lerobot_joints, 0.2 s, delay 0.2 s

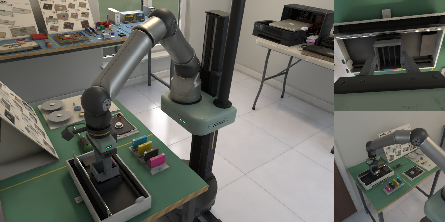R joints -31 44 -5 74 4 63 26, 592 297 100, 0 0 -100, 0 -100 0, 57. Torso joints 458. Camera 805 908 677, -50 -69 -52, -82 57 3
{"j1.pos": -31.4, "j2.pos": 43.7, "j3.pos": -5.2, "j4.pos": 73.8, "j5.pos": 4.0, "j6.pos": 62.6, "j7.pos": 25.8, "grip.pos": 52, "t1.pos": 457.7}

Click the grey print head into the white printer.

{"j1.pos": -31.4, "j2.pos": 44.2, "j3.pos": -5.2, "j4.pos": 74.2, "j5.pos": 4.0, "j6.pos": 61.7, "j7.pos": 25.7, "grip.pos": 43, "t1.pos": 457.7}
